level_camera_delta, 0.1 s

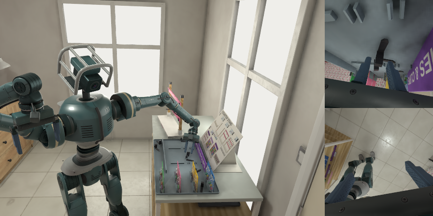R -402 424 672, 0 100 -1, -70 0 -71, 110. L 214 892 1368, -22 74 -64, 94 -1 -33, 34. Base. Camera 933, 1 38 92, 100 -3 0

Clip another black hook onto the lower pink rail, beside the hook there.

L500500500500500500466
